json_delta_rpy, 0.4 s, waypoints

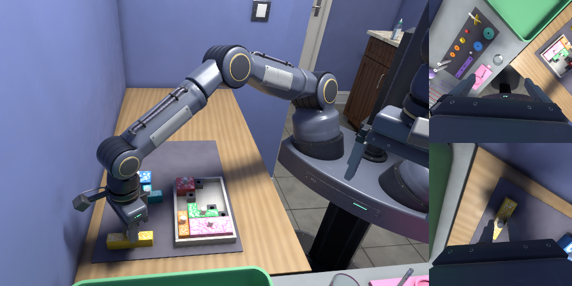R 654 -296 48, 0 0 -100, -9 -100 0, 28. L 430 117 334, 0 0 -100, 0 -100 0, 110. Base. Camera 871 143 627, -62 -55 -56, -70 71 7

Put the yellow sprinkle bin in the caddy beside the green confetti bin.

{"right": {"position": {"x": 0.2, "y": -0.6, "z": -0.1}, "rotation": {"roll": 0.0, "pitch": 0.1, "yaw": 0.0}, "grip": 0.00}, "left": {"rotation": {"roll": -0.1, "pitch": 0.0, "yaw": 0.0}}, "base": {"forward": -0.2, "left": 0.1, "turn_left": 0.0}}
